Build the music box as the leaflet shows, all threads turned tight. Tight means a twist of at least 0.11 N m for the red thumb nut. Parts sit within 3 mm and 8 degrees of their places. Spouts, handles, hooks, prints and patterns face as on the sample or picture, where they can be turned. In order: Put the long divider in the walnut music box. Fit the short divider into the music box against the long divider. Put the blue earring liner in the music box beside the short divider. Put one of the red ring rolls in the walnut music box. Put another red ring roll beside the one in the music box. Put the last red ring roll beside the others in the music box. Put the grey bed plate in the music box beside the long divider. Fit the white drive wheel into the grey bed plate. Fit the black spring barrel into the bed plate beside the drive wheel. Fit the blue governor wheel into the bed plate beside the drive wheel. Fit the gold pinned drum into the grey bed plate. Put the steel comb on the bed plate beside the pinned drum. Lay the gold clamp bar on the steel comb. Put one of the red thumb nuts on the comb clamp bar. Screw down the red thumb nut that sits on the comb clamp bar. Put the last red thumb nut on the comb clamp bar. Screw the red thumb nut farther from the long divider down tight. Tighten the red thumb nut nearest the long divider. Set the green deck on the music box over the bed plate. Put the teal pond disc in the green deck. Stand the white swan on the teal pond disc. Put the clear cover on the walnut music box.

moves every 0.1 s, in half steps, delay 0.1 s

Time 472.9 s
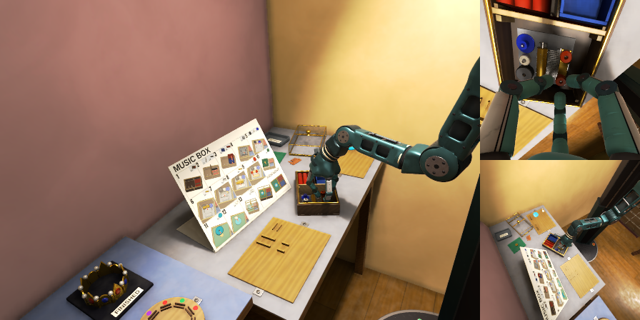C529 R555674485500600501594500467023t500480652i517510652m483510652e612612428

R499500503500434500500
R499502503500454500500i499500500
R500504500500472500500
R501510497500484500500
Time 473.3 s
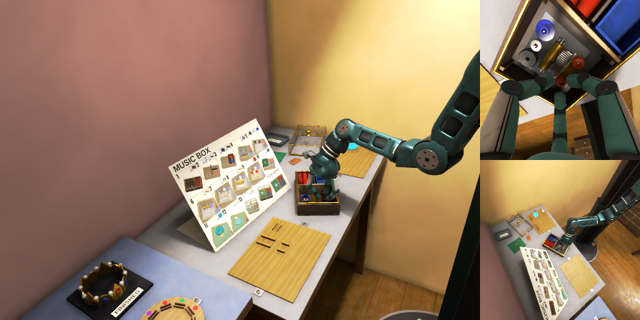C529 R554674485500600501600500509022t500481653i517510653m483510653e610611433

R500516500
R500516500
R501510502
hold
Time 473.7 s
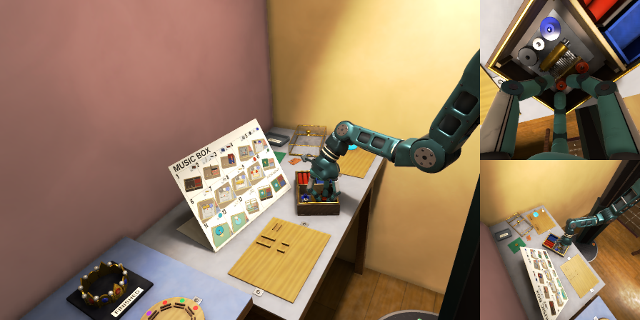C529 R554677485500600501599500514022t500481653i516510653m483510652e610610434

hold
hold
Rt500505500i496497500m504498500
hold
R501500502t500505500i495497500m504497500
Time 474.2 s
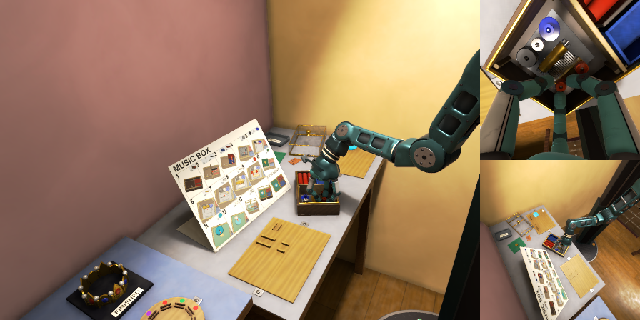C529 R555677485500600501599500514018t500483653i515509653m485509653e610610434

Rt500505500i499500500m505497500
Rt500503499i496498498m503498499
R500500500t500511494i486492492m513492492
Rt500516490i479488486m520489486
